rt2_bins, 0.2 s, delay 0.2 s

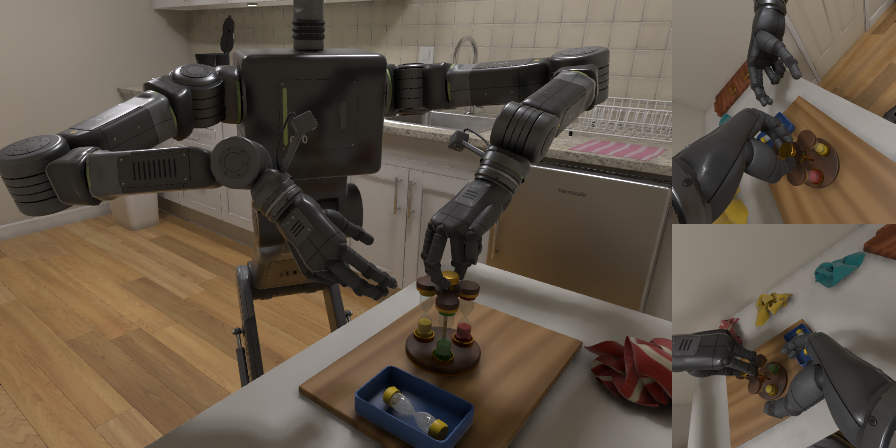R 456 -26 176, -10 83 -55, 95 -9 -31, 80, tips 15 -1 124, 24 94 125, 7 94 125, -10 40 66, -22 39 60. L 470 85 146, 0 0 -100, -27 96 0, 19, tips 15 -30 123, 25 -64 125, 6 -64 125, -10 -43 56, -22 -41 51. Base. Camera 1035 -265 463, -89 28 -35, 30 95 0

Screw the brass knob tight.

0 128 128 128 128 128 128 42 128 128 128 128 128 128 128 128 128 128 128 128 128 128 128 128 128 128 126 129 41 244 128 129 129 128 128 128 128 128 128 128 128 128 128 128 128 128 128 128
